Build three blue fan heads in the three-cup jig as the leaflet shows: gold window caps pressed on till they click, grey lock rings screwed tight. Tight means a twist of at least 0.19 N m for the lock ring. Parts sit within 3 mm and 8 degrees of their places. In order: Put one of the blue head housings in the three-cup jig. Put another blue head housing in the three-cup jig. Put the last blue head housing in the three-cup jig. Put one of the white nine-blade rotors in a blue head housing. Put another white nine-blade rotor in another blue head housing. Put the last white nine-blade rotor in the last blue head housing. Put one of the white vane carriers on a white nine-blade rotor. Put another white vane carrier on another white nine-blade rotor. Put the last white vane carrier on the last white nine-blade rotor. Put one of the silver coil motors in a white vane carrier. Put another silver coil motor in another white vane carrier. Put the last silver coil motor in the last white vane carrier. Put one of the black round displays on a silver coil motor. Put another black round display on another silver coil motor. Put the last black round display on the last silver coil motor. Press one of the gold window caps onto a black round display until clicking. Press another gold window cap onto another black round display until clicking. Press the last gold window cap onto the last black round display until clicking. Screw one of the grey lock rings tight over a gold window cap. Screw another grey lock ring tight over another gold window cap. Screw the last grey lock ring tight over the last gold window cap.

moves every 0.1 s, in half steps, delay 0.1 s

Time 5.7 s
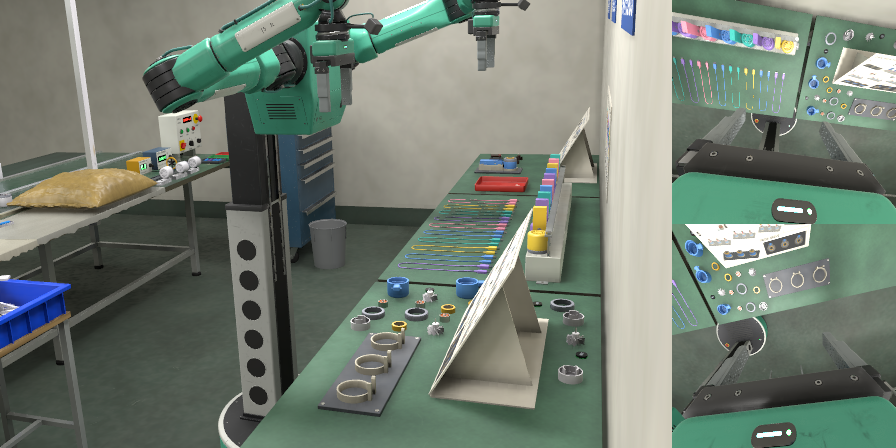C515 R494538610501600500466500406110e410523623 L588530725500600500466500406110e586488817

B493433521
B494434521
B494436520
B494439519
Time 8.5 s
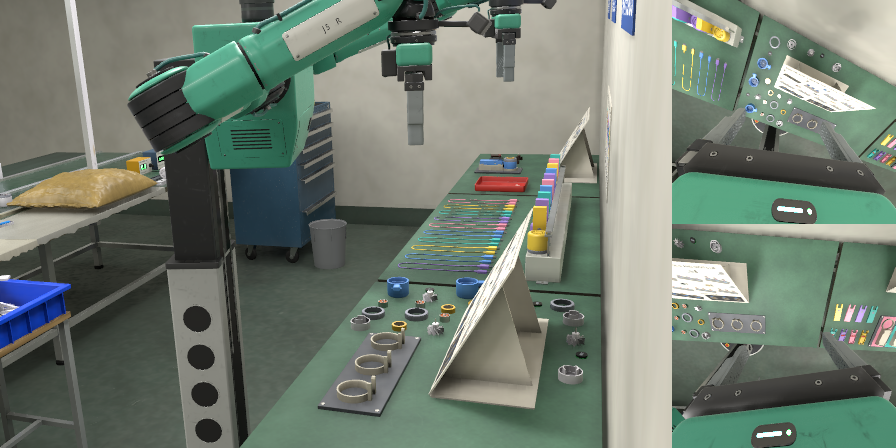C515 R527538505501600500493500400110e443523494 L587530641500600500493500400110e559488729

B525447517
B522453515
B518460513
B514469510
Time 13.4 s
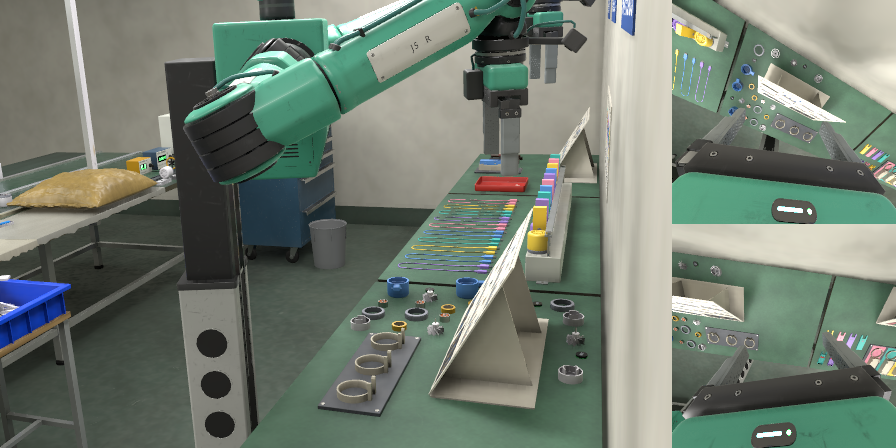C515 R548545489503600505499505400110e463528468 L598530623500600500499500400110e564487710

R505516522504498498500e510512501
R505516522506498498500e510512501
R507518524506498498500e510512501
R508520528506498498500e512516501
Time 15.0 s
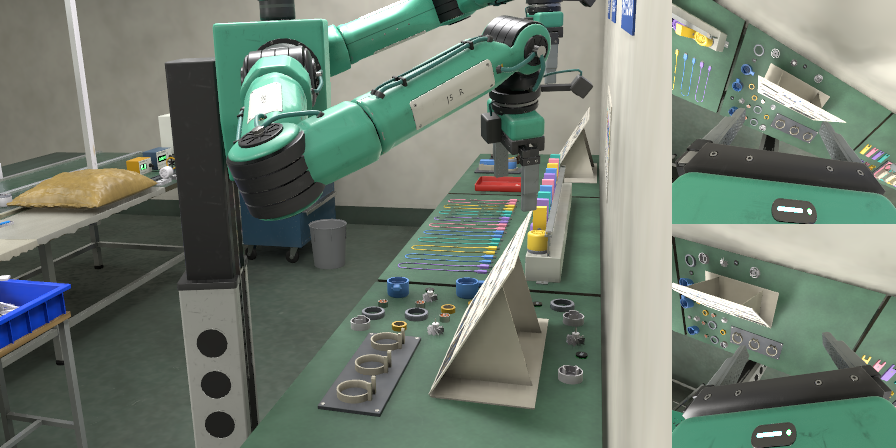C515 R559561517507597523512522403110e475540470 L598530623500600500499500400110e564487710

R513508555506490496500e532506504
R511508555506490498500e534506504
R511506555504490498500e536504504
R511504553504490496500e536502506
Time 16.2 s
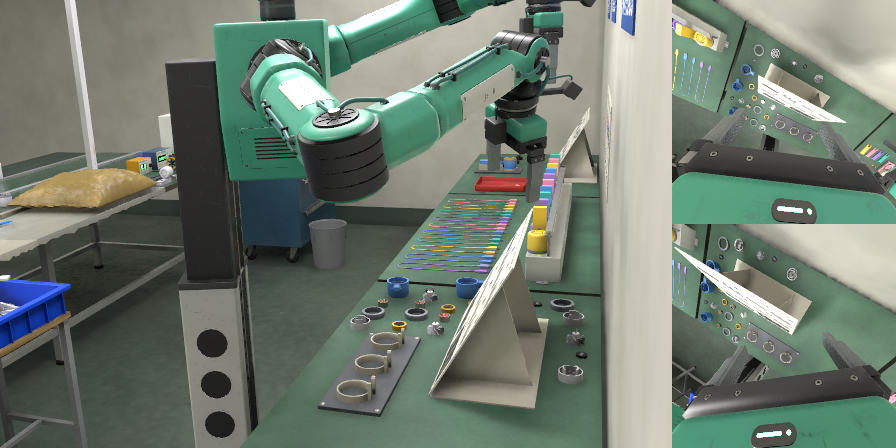C515 R566565547505596528533525409110e494537472 L598530623500600500499500400110e564487710

R494498538498492498500e528478506
R494500534496492498500e528474506
R494500532496492498500e528472506
R494500530496492498500e526468505
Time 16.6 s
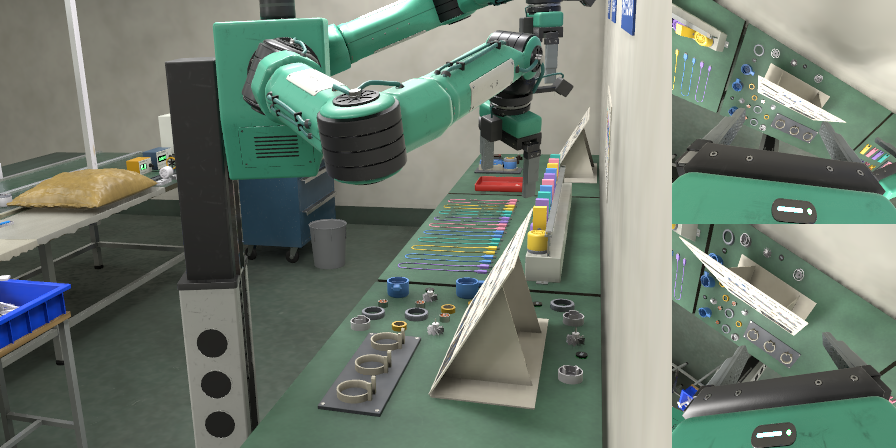C515 R565565556505597526539522411110e502530474 L598530623500600500499500400110e564487710

R491500525494494500500e524468505
R491498521494494500500e525466509
R491500517494496498500e518462505
R489502515494496498500e516464503
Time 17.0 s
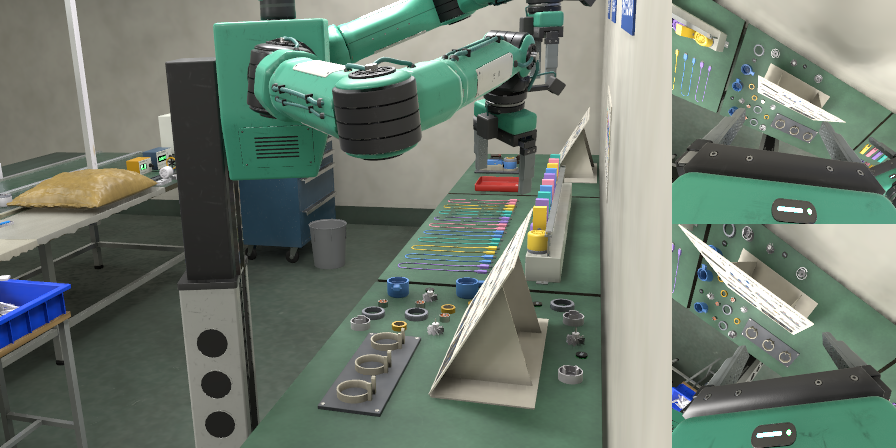C515 R564565559503597522543519411110e505524475 L598530623500600500499500400110e564487710

R489500511494496498500e514466505 Le502506496
R490498507494498500500e510460505
R490502505492498500500e512464507
R490500503492498500500e508466504
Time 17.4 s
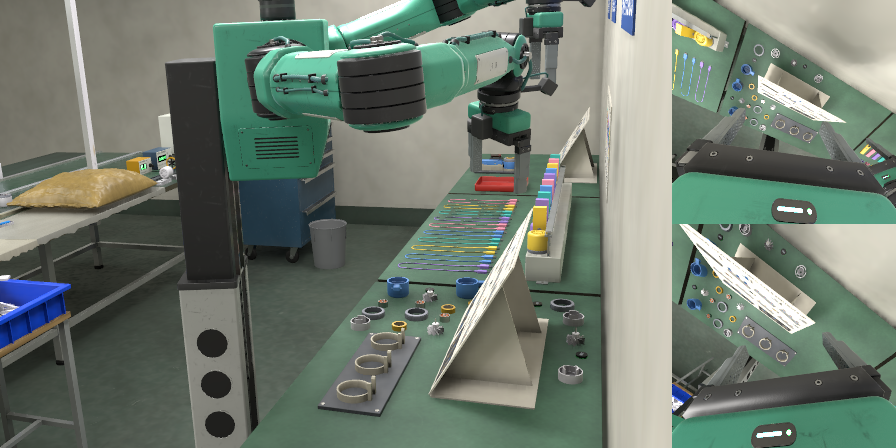C515 R562566561504598517544514412110e507515476 L598530623500600500499500400110e564488710

R488500501492500498500e504466504
R488500497494500498500e500466504
R488500495494500500500e500468504
R490498495494502500500e500468504
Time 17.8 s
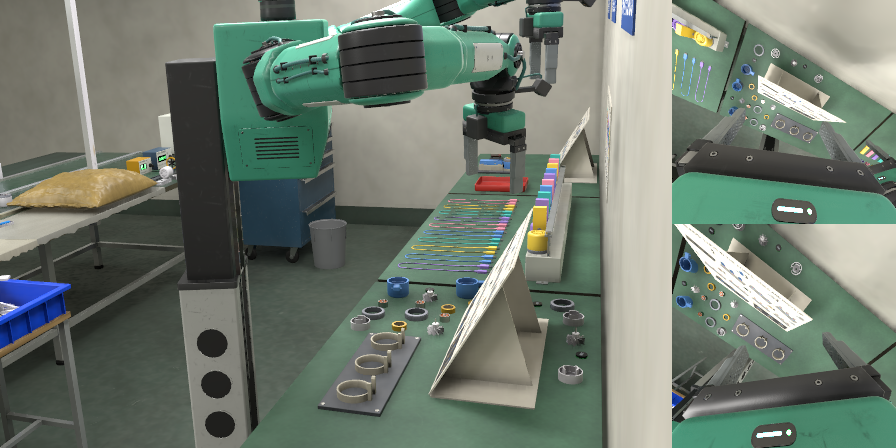C515 R560567560504599513545510411110e507509476 L598530623500600500499500400110e564488710

R492500494494502500500e500470504
R492500492494502500500e498470504
R489498491494502500500e496470504
R489498491494502498500e496472504
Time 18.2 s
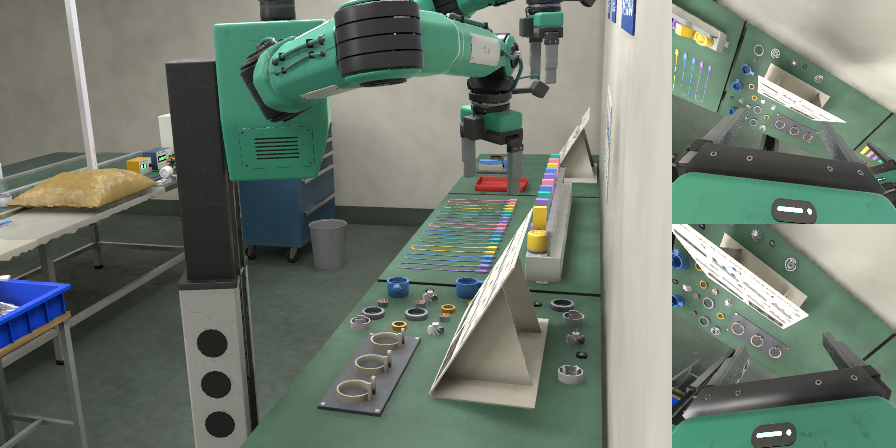C515 R559567558504600509543507410110e507503477 L598530623500600500499500400110e564488710

R491498490494502498500e496474504
R491498490496504500500e496478504
R491498490496504500500e496480504
R494498492496502500500e498480504
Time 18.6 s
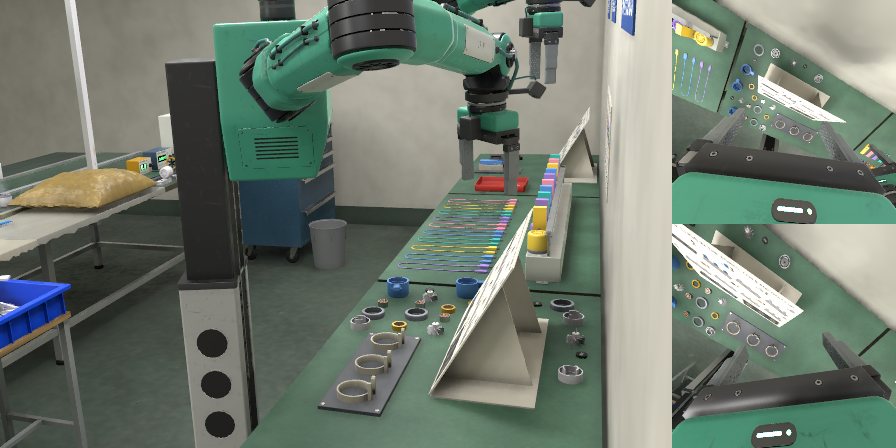C515 R557567556505600505541503409110e504497477 L598530623500600500499500400110e564488710

R494498492496502500500e498482504
R494498494e496484502
R492498494498502500500e496486502
R492498494498502500500e498488504
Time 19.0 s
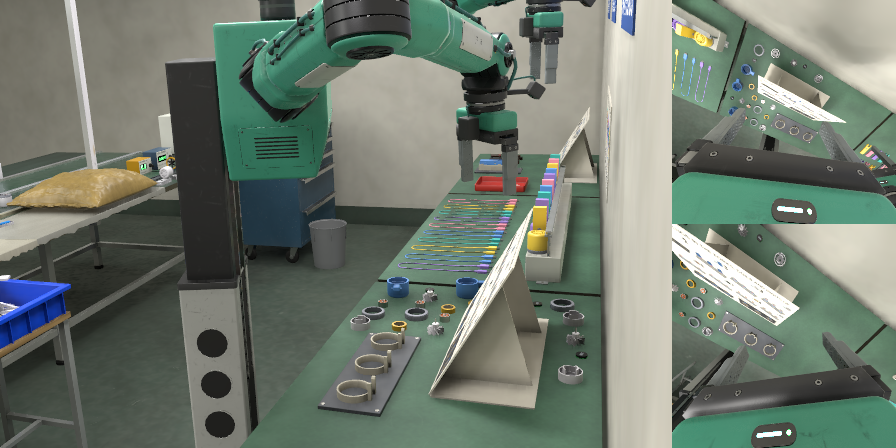C515 R557567554504600504540502408110e503494477 L598530623500600500499500400110e564488710

R494498496498502498500e498488504
R496498498
R498498498498500500500
R498498500
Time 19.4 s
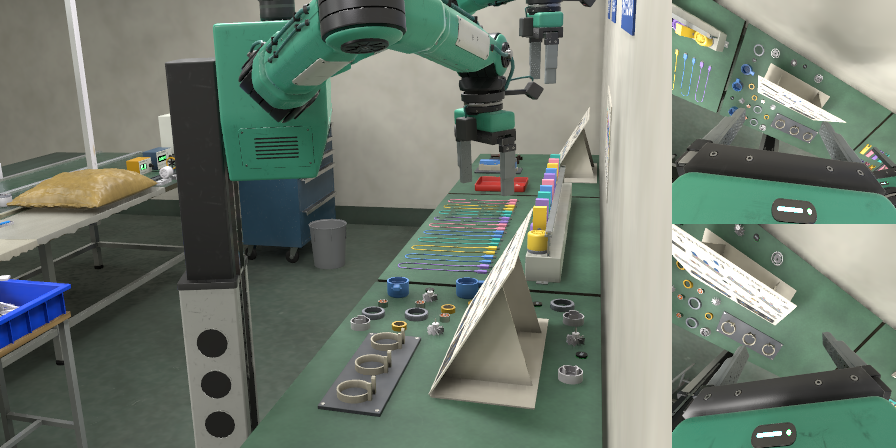C515 R556567553505600503539500408110e502492477 L598530623500600500499500400110e564488710

hold
hold
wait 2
R494496502
R494496504
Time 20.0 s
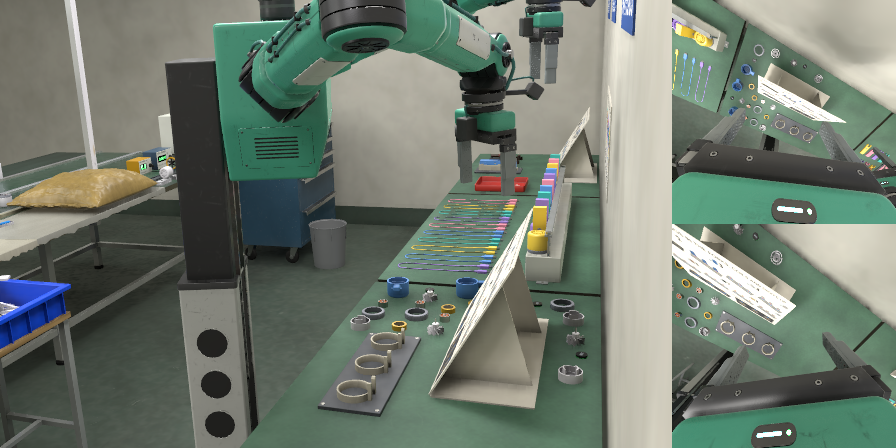C515 R556567553505600502539500408110e502492478 L598530623500600500499500400110e564488710

hold
hold
hold
L493514512500500500461
L489534523
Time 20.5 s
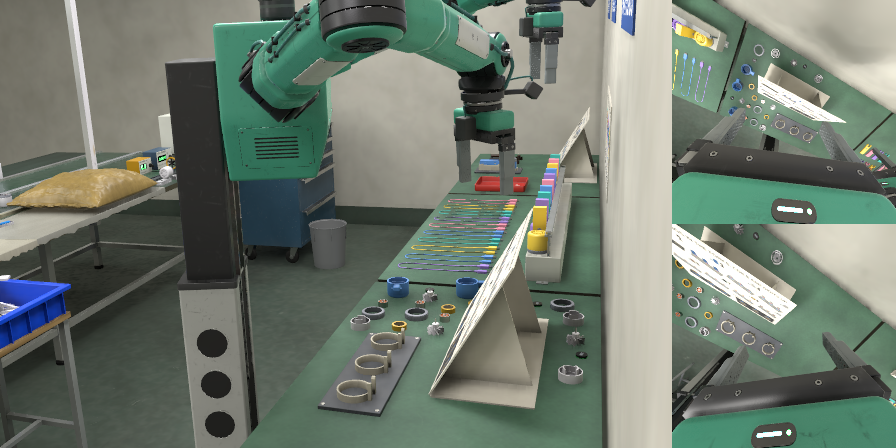C515 R556567553505600502539500408110e502492478 L598530623500600500499500400110e564488710

L484558537
L481576547
L477588555
L477590555e495546556
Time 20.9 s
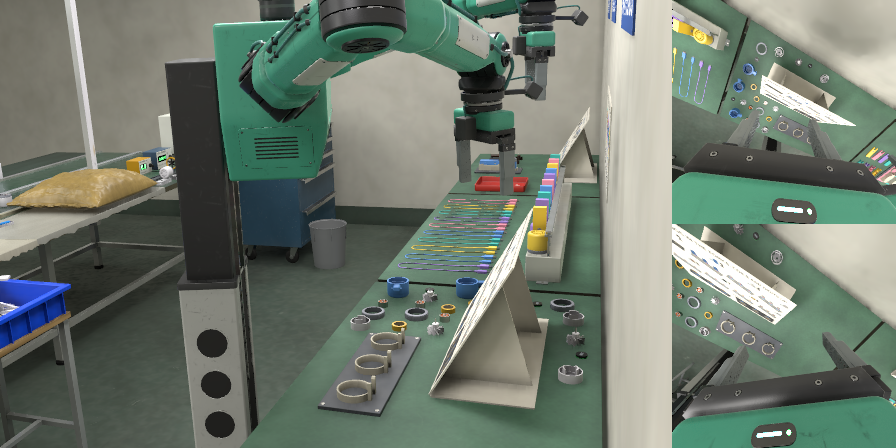C515 R556567553505600502539500408110e502492478 L595541629500600500499500400071e565493717

L477590553e491542557
L475590553e489542555
L475592553
L477592555
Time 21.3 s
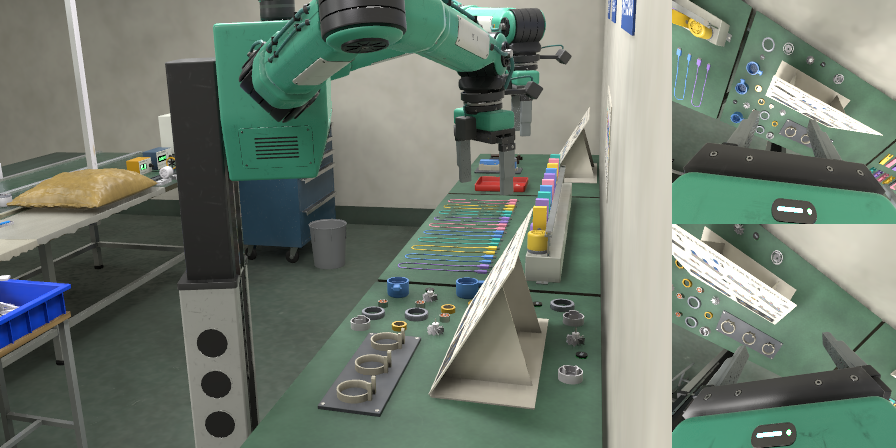C515 R556567553505600502539500408110e502492477 L590563642501600500499500400071e562505732

L477592555
L477592555498500500500
L477590553
L477590553
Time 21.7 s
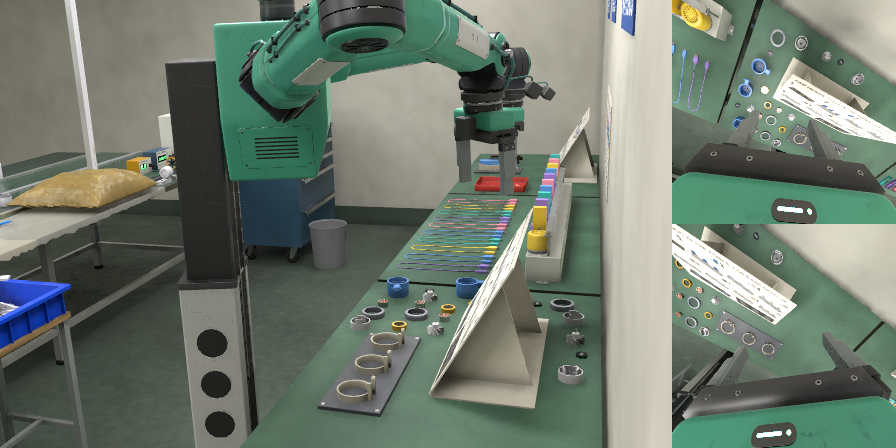C515 R556567553505600502539500408110e502492477 L586583653500600500499500400071e558515742

L477590553e480538537
L477592553
L477592553
L477592553
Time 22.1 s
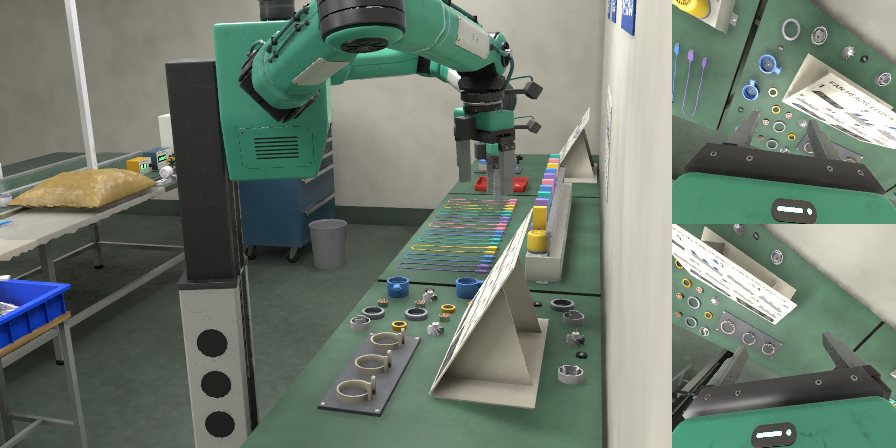C515 R556567553505600502539500408110e502492477 L582603664500600500499500400071e553524750

L477590551
L479590551
L477592551
L477592551
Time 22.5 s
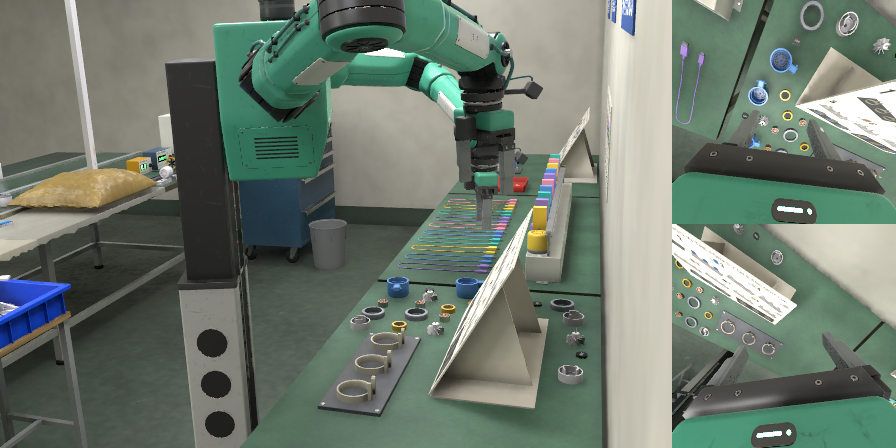C515 R556567553505600502539500408110e502492477 L577622674500600500498500400071e547534757

L477592551e479536515
L479590551500502500500
L483582547
L482572539
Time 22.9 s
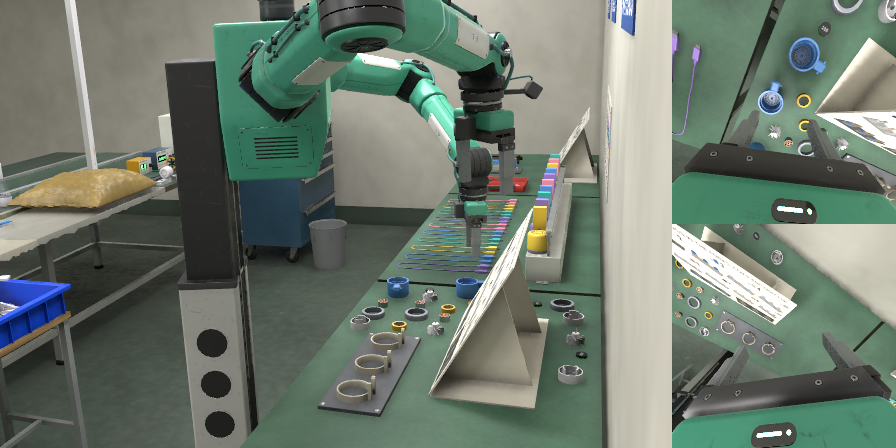C515 R556567553505600502539500408110e502492477 L574639684500600500498500400071e544539759

L486554529
L489536523
L495516510
L498506504
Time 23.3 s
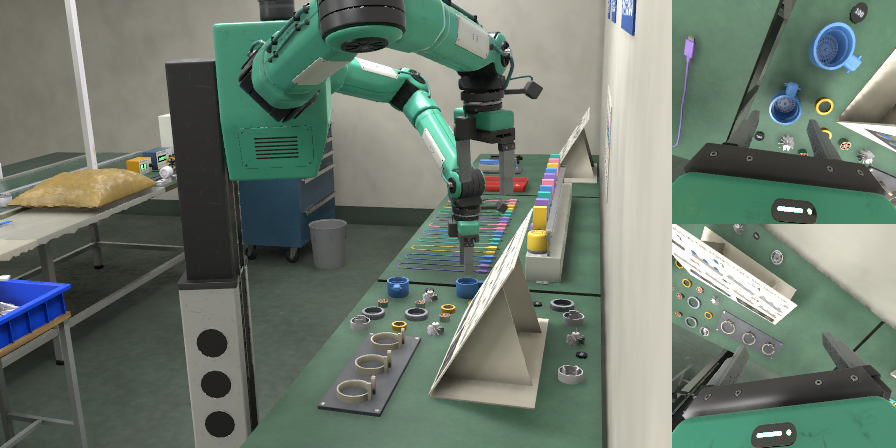C515 R556567553505600502539500408110e502492477 L571652691500600500498500400071e540545761

hold
hold
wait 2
L496496500
hold
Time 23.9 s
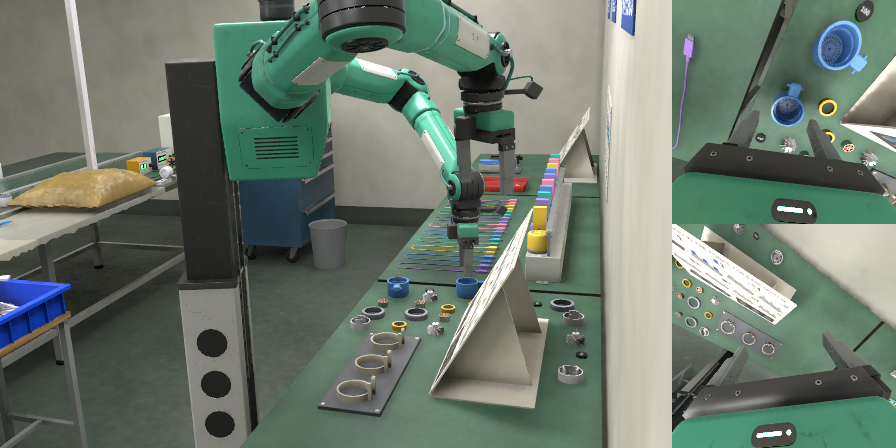C515 R556567553505600502539500408110e502492478 L571653691500600500498500400071e540545761

L498496500
hold
L498498500
hold
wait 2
